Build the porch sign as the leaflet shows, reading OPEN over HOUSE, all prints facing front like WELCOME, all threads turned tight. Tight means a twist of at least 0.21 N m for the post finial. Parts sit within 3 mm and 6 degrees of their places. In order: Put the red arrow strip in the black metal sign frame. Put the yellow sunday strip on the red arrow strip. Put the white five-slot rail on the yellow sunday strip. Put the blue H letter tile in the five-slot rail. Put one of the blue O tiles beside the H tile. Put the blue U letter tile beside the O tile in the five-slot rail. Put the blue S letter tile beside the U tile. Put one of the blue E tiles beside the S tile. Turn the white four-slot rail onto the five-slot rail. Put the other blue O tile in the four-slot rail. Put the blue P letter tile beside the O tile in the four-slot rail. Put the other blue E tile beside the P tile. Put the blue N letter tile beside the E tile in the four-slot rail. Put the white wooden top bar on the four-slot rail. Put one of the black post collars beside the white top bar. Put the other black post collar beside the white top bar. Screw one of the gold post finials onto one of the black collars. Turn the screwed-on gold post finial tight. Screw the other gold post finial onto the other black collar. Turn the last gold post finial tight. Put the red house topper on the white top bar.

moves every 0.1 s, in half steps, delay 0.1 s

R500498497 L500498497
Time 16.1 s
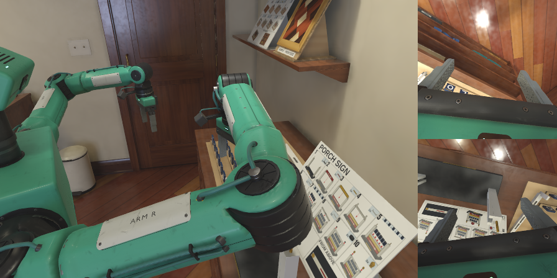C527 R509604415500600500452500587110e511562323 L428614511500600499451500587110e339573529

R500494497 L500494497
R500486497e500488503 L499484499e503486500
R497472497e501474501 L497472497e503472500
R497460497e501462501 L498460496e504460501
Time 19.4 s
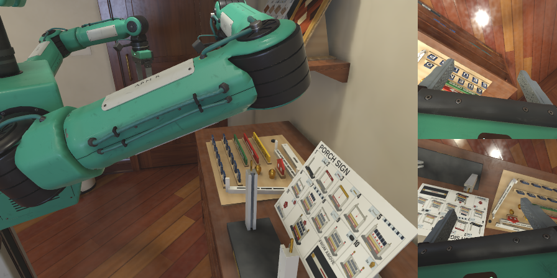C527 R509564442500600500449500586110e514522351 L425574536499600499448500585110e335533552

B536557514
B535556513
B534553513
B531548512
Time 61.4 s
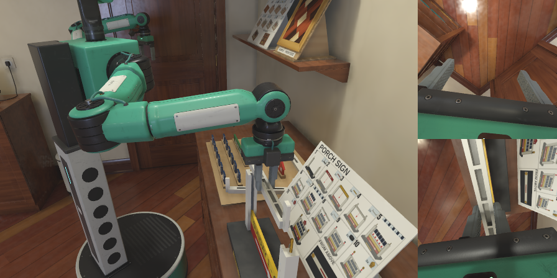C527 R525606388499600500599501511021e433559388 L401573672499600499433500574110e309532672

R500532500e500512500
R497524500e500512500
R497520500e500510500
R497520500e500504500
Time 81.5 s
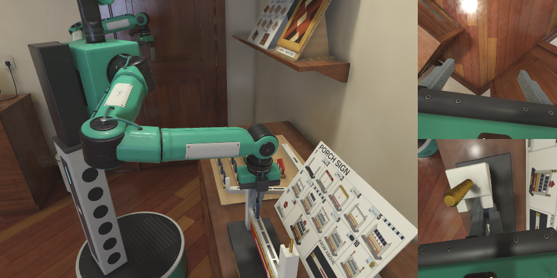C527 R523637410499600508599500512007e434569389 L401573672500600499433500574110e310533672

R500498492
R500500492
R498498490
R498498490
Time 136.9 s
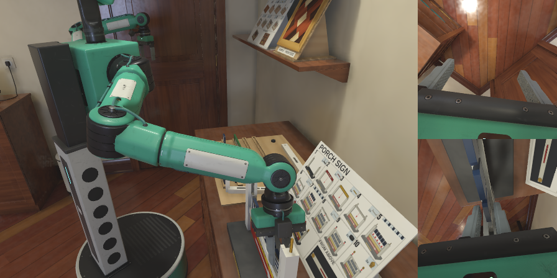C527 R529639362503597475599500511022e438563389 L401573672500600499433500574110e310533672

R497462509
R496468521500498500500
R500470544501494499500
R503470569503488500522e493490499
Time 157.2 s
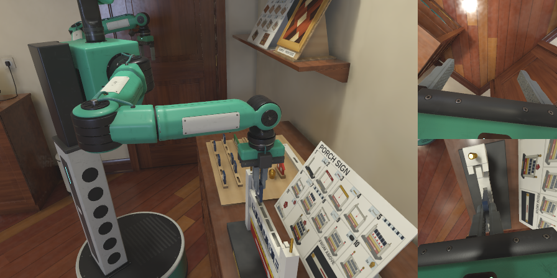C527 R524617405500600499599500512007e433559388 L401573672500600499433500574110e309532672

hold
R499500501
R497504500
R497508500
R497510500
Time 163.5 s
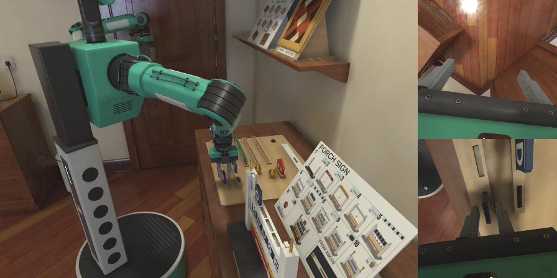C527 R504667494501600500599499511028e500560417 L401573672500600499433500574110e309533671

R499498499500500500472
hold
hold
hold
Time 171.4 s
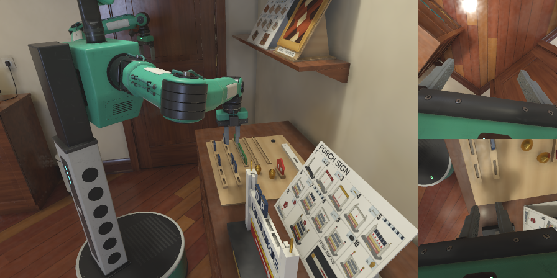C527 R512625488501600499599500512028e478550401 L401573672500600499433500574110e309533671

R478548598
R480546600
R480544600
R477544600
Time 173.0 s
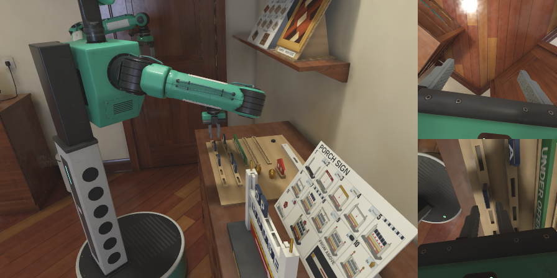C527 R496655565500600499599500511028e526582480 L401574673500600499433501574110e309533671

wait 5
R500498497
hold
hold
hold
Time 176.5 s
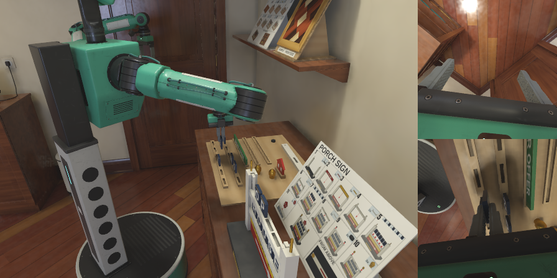C527 R504646537501600500599499511007e521572451 L401573672500600499433501574110e309533671

R526452400
R527452399
R527452399
R526454400
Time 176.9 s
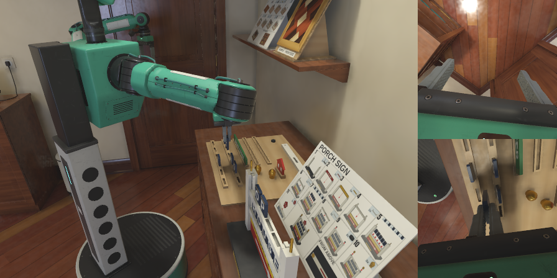C527 R510636516501600500599499511007e510562428 L401573672500600499433501574110e309533671

R526454400
R527454399
R526456397e411474432
R524456399
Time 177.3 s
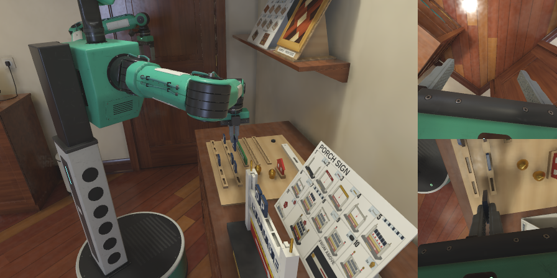C527 R516627495501600500599499511007e492553410 L401573672500600499433501574110e309533671

R524456399
R524458396497498500500
R524458396
R523458398e426490471
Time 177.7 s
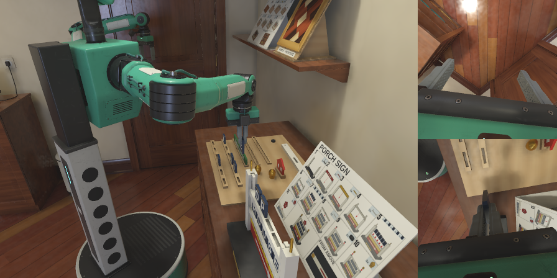C527 R521618473501600500599499512007e472549398 L401573672500600499433501574110e309533671

R521458396e429492476
R520462395e437494482
R520462395e444494486
R520462395e450492489
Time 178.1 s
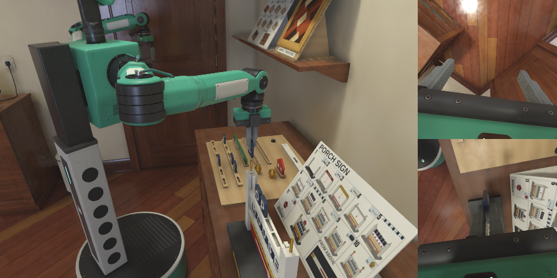C527 R526609451500600499599500512007e457547392 L401573672500600499433501574110e309533671

R517464395e456496491
R516464393e460496493
R514466392e469498495
R513470391
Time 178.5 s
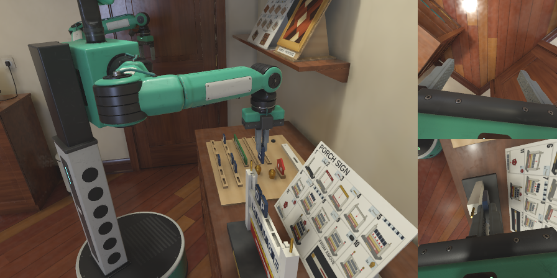C527 R530602429500600499599500512007e447546390 L401573672500600499433500574110e309532671

R510474391
R504478388
R499484388e477500498
R491496390e480506498
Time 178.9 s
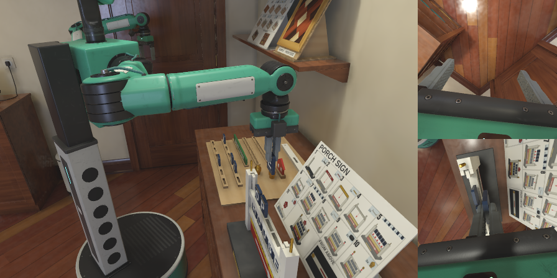C527 R532597405500600500599500512007e441544389 L401573672500600499433500574110e309532671

R486512396e480508498
R479532414e480508498
R477550434e480512498
R479566458e486518498
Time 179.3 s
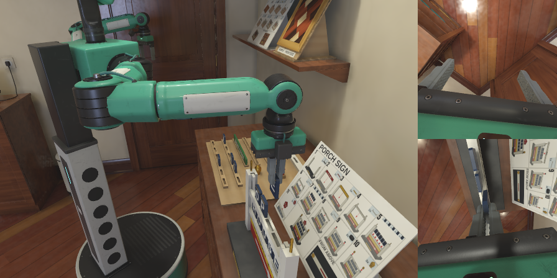C527 R529602385500600499599500512007e437546389 L401573672500600499433500574110e309532671

R485572478e491524497
R491562492
R496544499
R497522500
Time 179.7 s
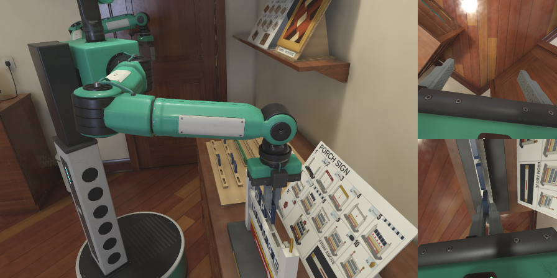C527 R527616381500600499599500512007e435550388 L401573672500600499433500574110e309532672

R497506500
hold
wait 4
R496496502
hold
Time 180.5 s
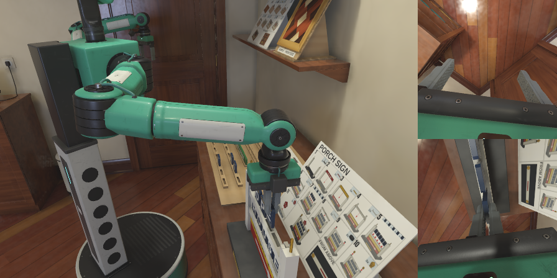C527 R527618381500600499599500512007e435551388 L401573672500600499433500574110e309532672

hold
hold
R496502499
R496506499
R497508500
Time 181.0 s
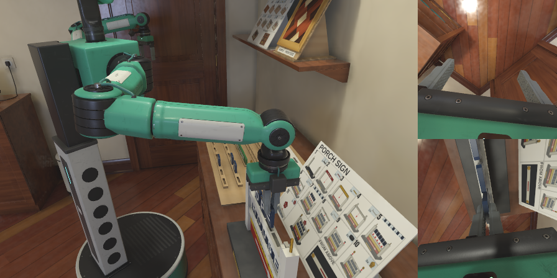C527 R526618381500600499599500512007e435551388 L401573672500600499433500574110e309532672

R499508499
R499510499
R497510500
R497510500
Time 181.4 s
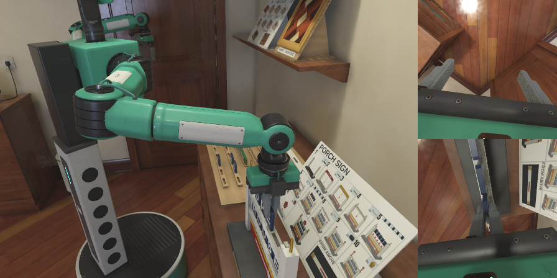C527 R527620381500600499599500512007e435551388 L401573672500600499433500574110e309532672

R497508500
R499506499
hold
hold
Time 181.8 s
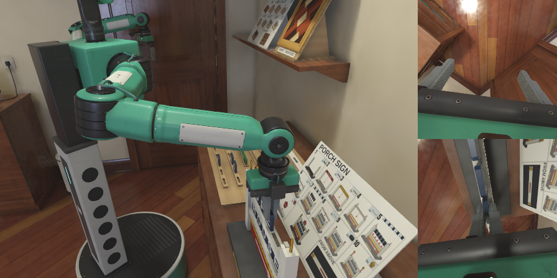C527 R527622381500600499599500512007e435552388 L401573672500600499433500574110e309532672

R497498500
hold
R497498500500500500515
hold
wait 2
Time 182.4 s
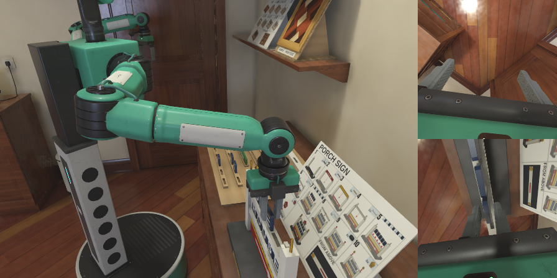C527 R527622381500600499599500512022e435552388 L401573672500600499433500574110e309532672

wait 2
R496480499
R497464500e494498500
R496460510
R492464523
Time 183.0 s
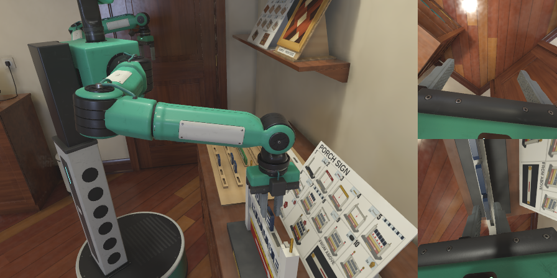C527 R527619381500600499599500512022e435551388 L401573672500600499433500574110e309532672

R488464547
R486462570500500500506
R484458590e486488500
R481458601e492492500
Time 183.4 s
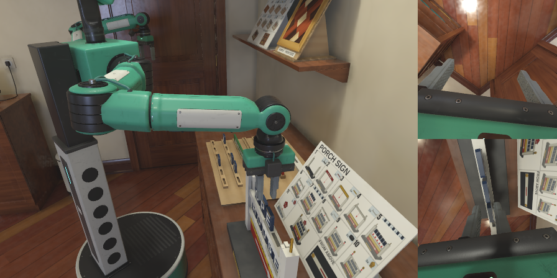C527 R525611390500600499599500512028e433548389 L401573672500600499433500574110e310532672

R484460607e504490501
R486464608e510488501
R487474609e523492502
R490484612e530496501
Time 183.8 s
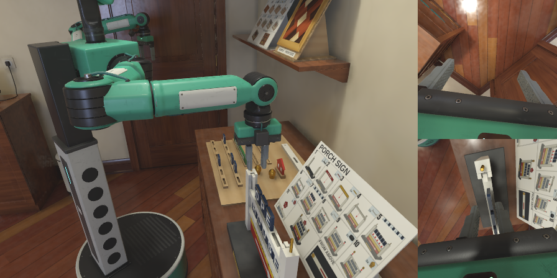C527 R522603412501600498599500512028e432546389 L401574672500600499433500574110e310533672

R494504610e542500502
R496522609e554504504
R499540606e560508504
R498548603e567508508
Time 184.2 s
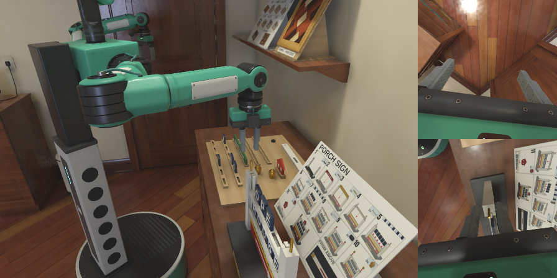C527 R521604436500600498599500512028e441545389 L401573672500600499433500574110e310533672

R497554599e575510514
R495556598e577510515
R497556596e584510522
R494558596e588516526
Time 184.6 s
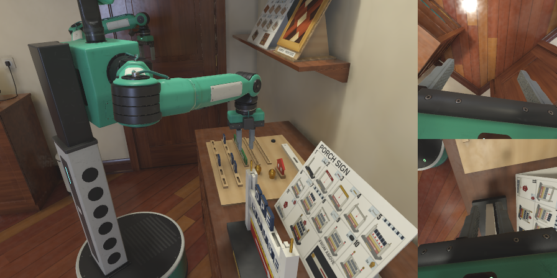C527 R521615457501600498599500512028e457547392 L401573672500600499433500574110e309532671

R493554598e593516533
R493554598e596516541
R493556598503502500500
R491552599
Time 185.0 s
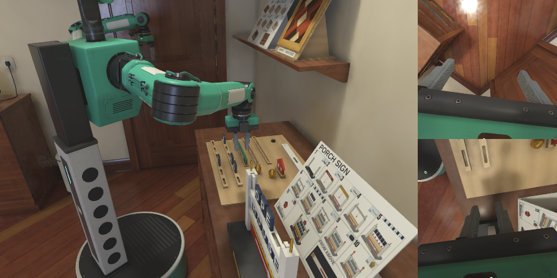C527 R520627478501600499599500512028e476550400 L401574672500600499433500574110e309532671

R491550599
R490550601
R490548601
R490548601
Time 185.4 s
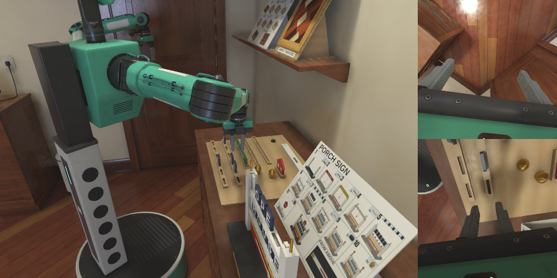C527 R518639500500600500599500511028e497556414 L401573672500600499433500574110e309533671

R487548601
R488544597
R489538584e555532588
R492532567e541520572
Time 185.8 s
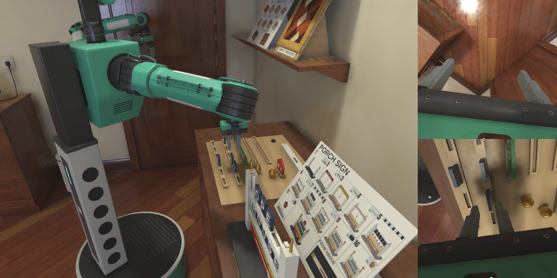C527 R516649521500600500599500511028e513565433 L401573673500600499433500574110e309533671

R494526541e525514549
R496522518e512512525
R497512503e503510508
R499504499
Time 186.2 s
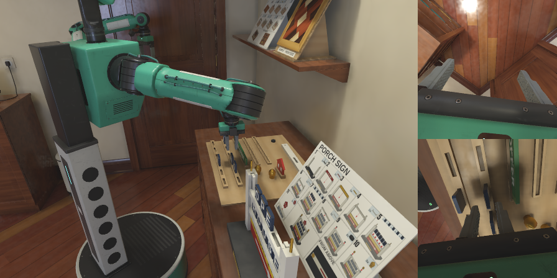C527 R515656531501600500599500511028e519568444 L401573673500600499433501574110e309533671

hold
hold
hold
hold
R499514499
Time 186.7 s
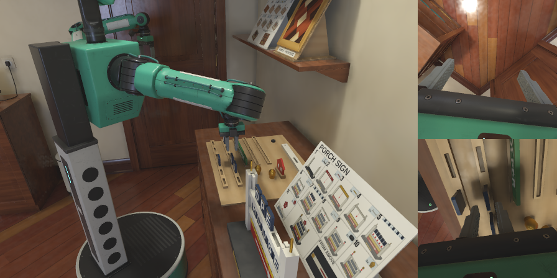C527 R515656531501600500599499511028e519569444 L401573673500600499433501574110e309533671

R499530499
R499540499
R500538500
R500530500
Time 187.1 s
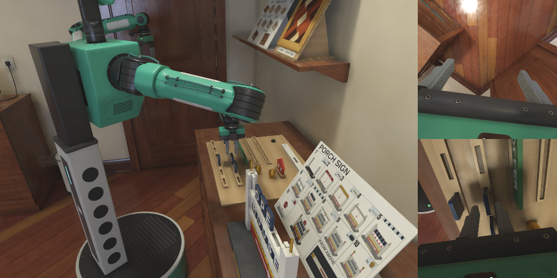C527 R515662531500600500599500511028e519571446 L401573673500600499433501574110e309533671

R499520499
R499508499
R499502499
hold
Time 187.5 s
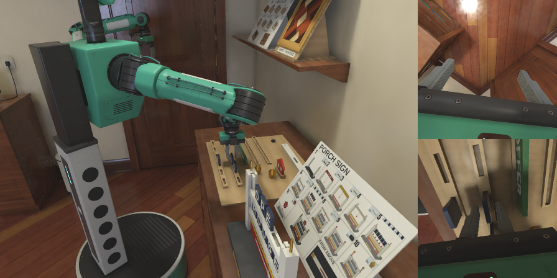C527 R515667531500600500599500511028e519573447 L401573673500600499433501574110e309533671

R499498499500500500472
hold
hold
hold
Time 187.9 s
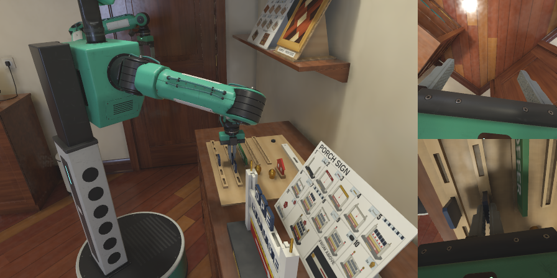C527 R515667531500600500599500511007e519573447 L401573673500600499433501574110e309533671

hold
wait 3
R499480499
R500460497
R500442494
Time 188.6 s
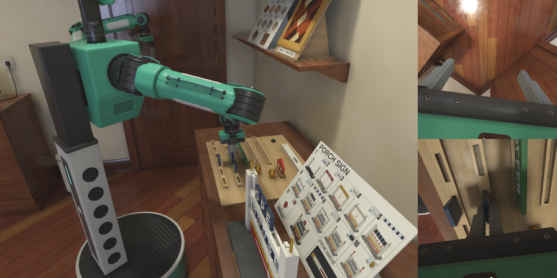C527 R515664531500600500599500511007e519573446 L401573673500600499433501574110e309533671

R501430484
R503424462
R507424438
R505432416
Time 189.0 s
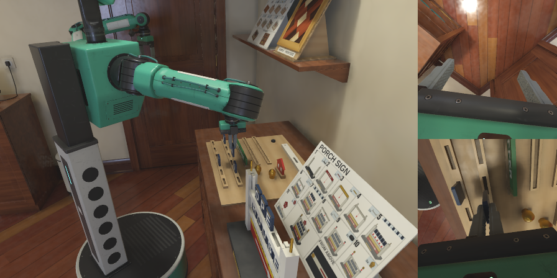C527 R516650526501600500599499511007e516567439 L401574673500600499433501574110e309533671

R502440405
R499450400
R497456398
R493460397
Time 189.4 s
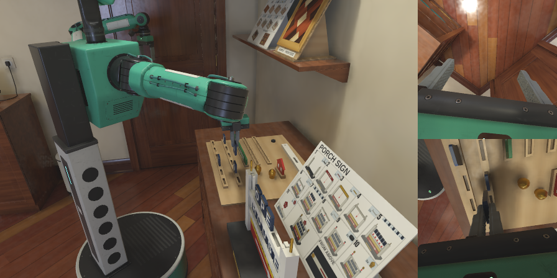C527 R517638506501600500599499511007e503559420 L401573672500600499433501574110e309533671

R489462396e403474422
R487464394e396476432
R487466394e394474441
R486466393e390472448
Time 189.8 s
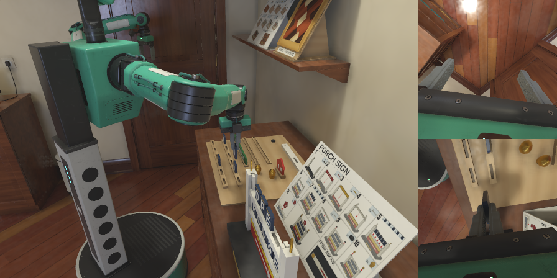C527 R515630484501600500599499511007e482552403 L401573672500600499433501574110e309533671

R485466394e386478455
R485468394
R485470394
R485470394e393480479
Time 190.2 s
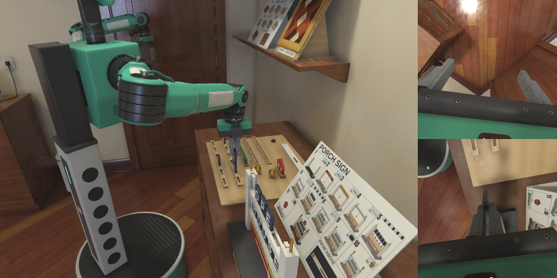C527 R512623461500600500599500511007e457547392 L401573672500600499433501574110e309533671

R486470393e402486487
R486470393e404484491
R484472391e414486498
R486472393e424490502
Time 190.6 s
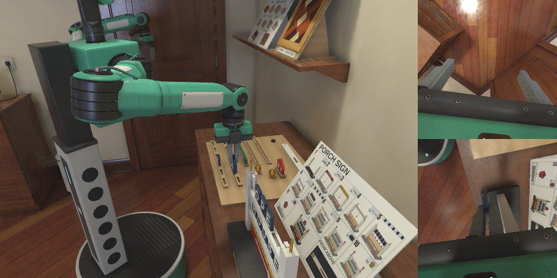C527 R509617439500600500599500511007e435543389 L401574672500600499433500574110e309532671

R489472393e434494503
R492476393
R494476390
R497478390
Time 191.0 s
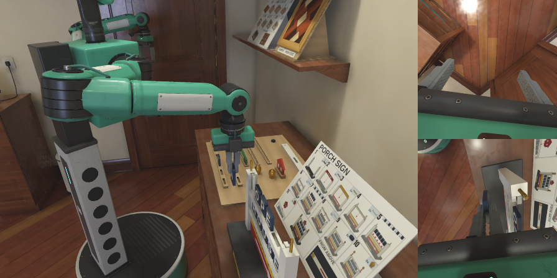C527 R507612416500600500599500511007e421541390 L401573672500600499433501574110e310532672

R503480390499498499500e483500503
R510484391e497506500
R518488391e514508497
R533494396e532506495
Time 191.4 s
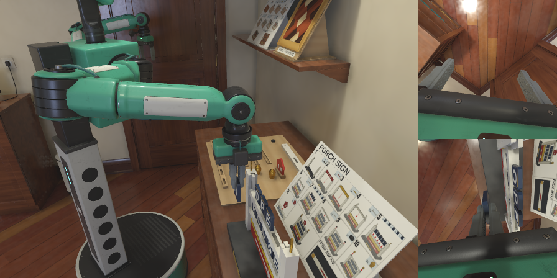C527 R509608393500600500599500512007e416541390 L401573672500600499433501574110e310533672

R546502403e554512493
R562514418e571518493
R570522435e579518495
R564526459e574516498
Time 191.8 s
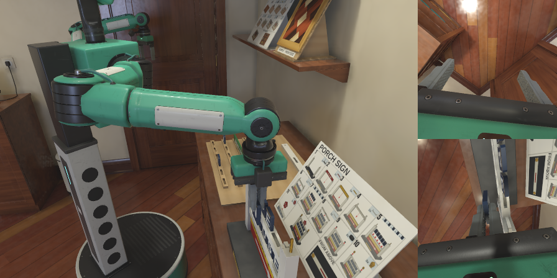C527 R519609374500600501599500512007e426544389 L401573672500600499433501574110e310533672

R548528479
R525528494
R507526498
R499516501
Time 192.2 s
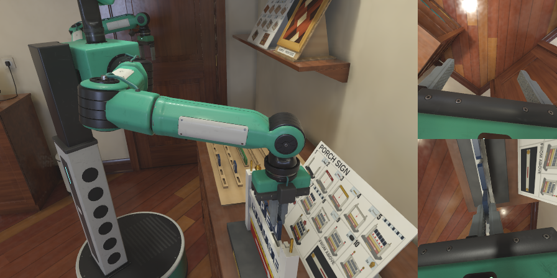C527 R528616369500600500599500512007e438547389 L401573672500600499433500574110e310533672

hold
hold
hold
R497500500
R497504500
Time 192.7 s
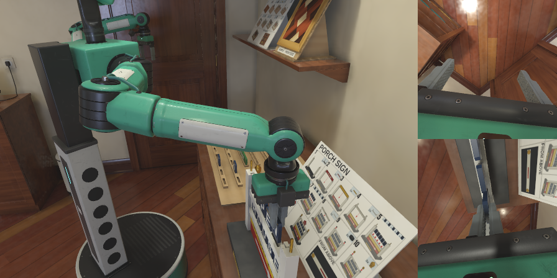C527 R528617369500600500599500512007e438547389 L401573672500600499433500574110e310533672

R497508500
R500510500
R500510500
R497510500
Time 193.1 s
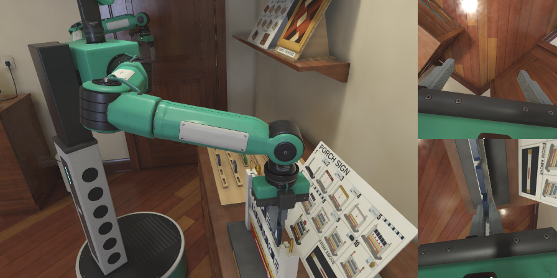C527 R528619369500600500599500512007e439548389 L401573672500600499433500574110e310533672

R497510500
R497510500
R497506500
hold
